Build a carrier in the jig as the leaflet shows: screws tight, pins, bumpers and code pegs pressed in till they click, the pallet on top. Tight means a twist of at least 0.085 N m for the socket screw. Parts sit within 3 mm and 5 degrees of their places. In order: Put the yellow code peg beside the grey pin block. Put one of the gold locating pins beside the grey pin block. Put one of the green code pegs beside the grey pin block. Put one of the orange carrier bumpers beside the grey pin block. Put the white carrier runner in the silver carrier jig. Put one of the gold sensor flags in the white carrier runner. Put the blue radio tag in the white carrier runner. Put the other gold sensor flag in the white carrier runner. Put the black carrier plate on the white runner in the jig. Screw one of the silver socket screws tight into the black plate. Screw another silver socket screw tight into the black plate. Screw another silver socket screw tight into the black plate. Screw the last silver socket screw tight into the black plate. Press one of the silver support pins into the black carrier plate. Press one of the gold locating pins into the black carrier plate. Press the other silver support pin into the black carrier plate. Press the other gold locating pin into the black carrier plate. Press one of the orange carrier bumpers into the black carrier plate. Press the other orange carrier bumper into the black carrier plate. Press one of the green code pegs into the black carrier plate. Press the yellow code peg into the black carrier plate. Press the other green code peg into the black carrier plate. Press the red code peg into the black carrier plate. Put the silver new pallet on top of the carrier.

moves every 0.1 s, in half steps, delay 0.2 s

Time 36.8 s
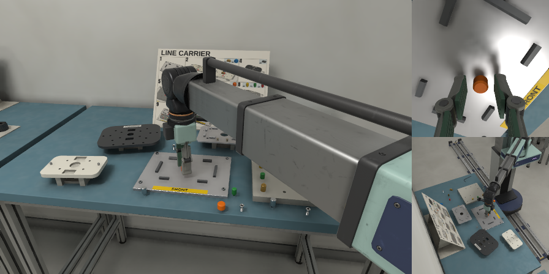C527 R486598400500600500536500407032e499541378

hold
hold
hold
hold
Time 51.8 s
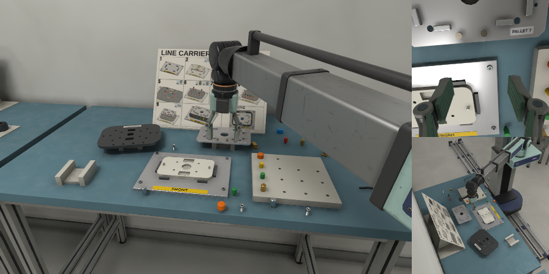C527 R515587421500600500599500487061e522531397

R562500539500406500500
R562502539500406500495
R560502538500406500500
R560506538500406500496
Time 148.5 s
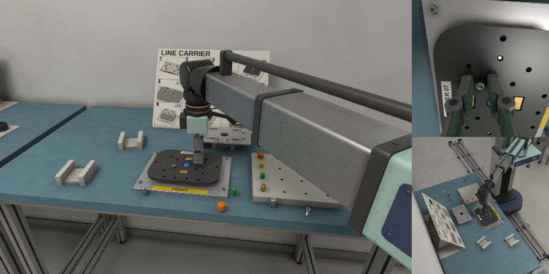C527 R496596407500600500505500400017e507539384

R500500500500356500500
R500500500500356500500
R500500500500354500500
R500500500500354500500
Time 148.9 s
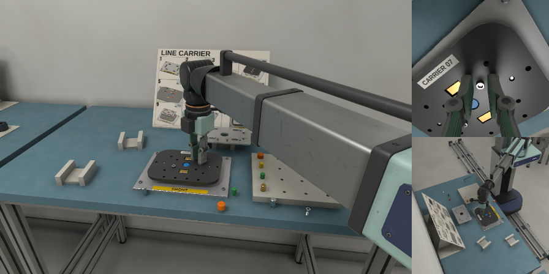C527 R496596407500600500577500436017e507539385

R500500500500354500500
R500500500500356500500
R500500500500356500500
R500500500500356500500
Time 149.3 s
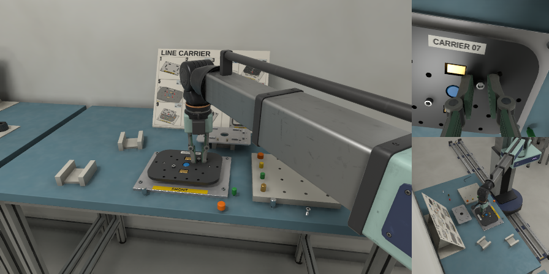C527 R496596407500600500599500515017e507539385

R500500500500356500500
R500500500500356500500
R500500500500356500500
R500500500502354501500
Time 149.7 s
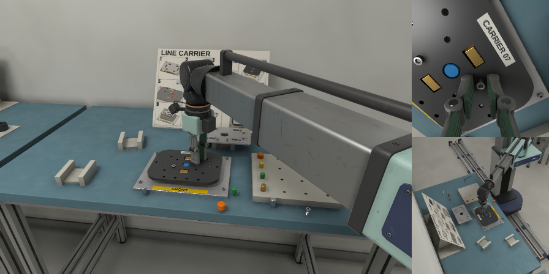C527 R496596407500600500556501583017e507539385

R500500500502354501500
R500500500500354500500
R500500500500356500500
R500500500500356500500
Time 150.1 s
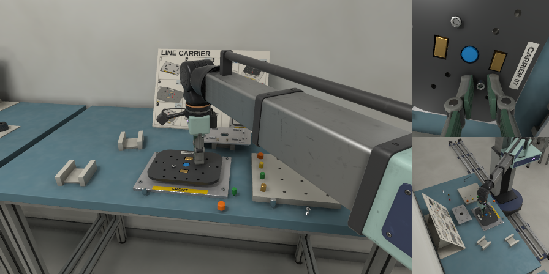C527 R496596407500600500476500597017e507539385

R500500500500356500500
R500500500500356500500
R500500500500356500500
R500500500500364500483
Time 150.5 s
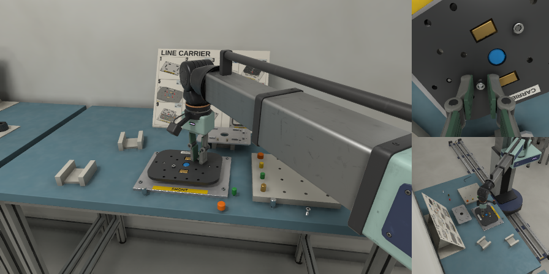C527 R496596407500600500412500548017e507539385

R500500500500402500500
R500500500500456500500
R500500500500530500500
R500500500500588500500
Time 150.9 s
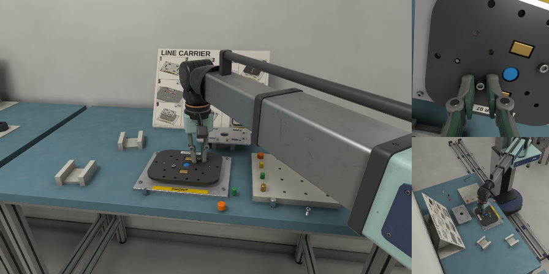C527 R496596407500600500402500480009e507539385

R500500500502626501500
R500500500500640500500
R500500500500644500500
R500500500500646500500
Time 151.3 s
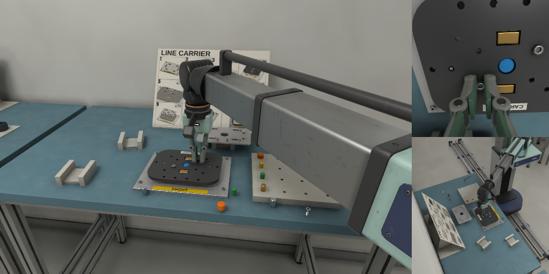C527 R496596407500600500404500526009e507539385

R500500500500646500500
R500500500500646500500
R500500500500644500500
R500500500500644500500
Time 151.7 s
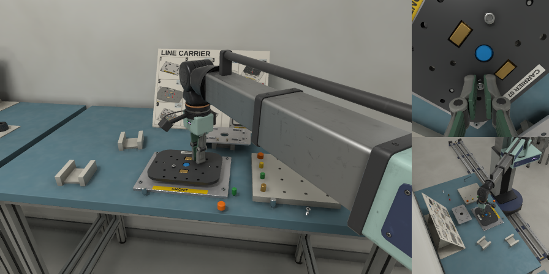C527 R496596407500600500455500589009e507539385

R500500500500644500500
R500500500500646500500
R500500500500646500500
R500500500500646500500
